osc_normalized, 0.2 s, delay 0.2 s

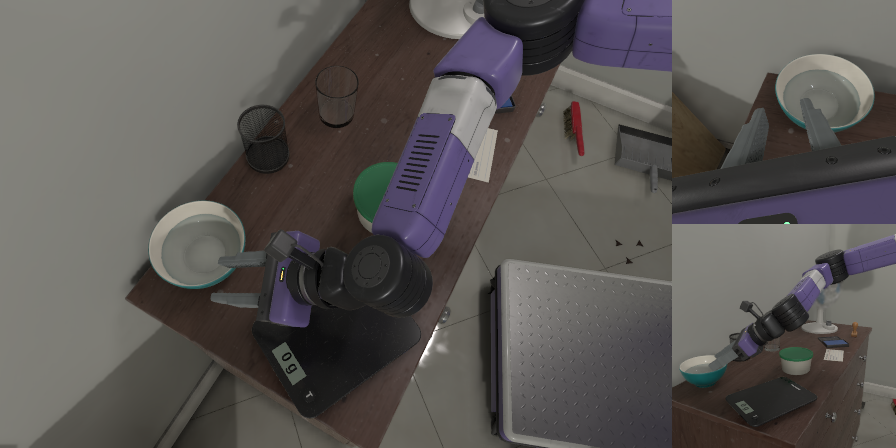R 996 163 111, 81 -7 -58, 3 -99 16, 40. Camera 819 355 714, 6 -45 -89, -99 -15 1

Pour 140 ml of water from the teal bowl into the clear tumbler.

[0.061, 0.000, -0.047, 0.000, 0.000, 0.000, 0.28]
